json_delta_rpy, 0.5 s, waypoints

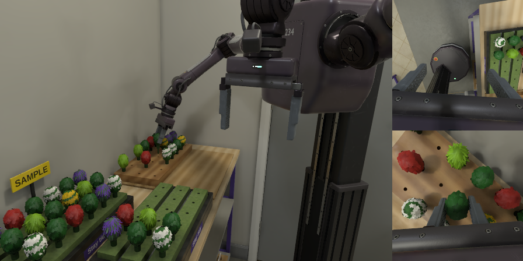R 397 -582 131, 37 9 -92, 24 -97 0, 37. L 332 257 417, 0 0 -100, 72 -70 0, 110. Base. Camera 566 690 546, -26 -93 -28, -96 26 2

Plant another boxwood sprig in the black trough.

{"right": {"position": {"x": 24.9, "y": 96.0, "z": 47.2}, "grip": 0.30}, "left": {"position": {"x": 0.0, "y": 0.7, "z": -0.1}, "rotation": {"roll": -0.1, "pitch": 0.0, "yaw": 0.0}}, "base": {"forward": -0.1, "left": 0.0, "turn_left": 0.0}}
